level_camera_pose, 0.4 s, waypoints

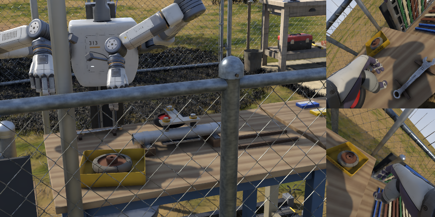R -373 428 1438, 0 100 0, 17 0 -99, 45, tips 15 17 124, 24 76 126, 6 77 125, -10 40 66, -21 39 59. L -194 529 1650, 0 100 0, -7 0 100, 30, tips 15 -24 124, 23 -69 126, 6 -69 125, -10 -41 66, -21 -40 59. Base. Camera 651, -1 31 95, 100 2 0
R407607609500600500517500401045t500500500i500500500m500500500r500500500l500500500 L452632663500600500493500600030t500500500i500500500m500500500r500500500l500500500 B500500500

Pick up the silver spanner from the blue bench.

R407607610500600500518500402045r500500499l500500499 L432645667500600500472500596031i500501500l499500500
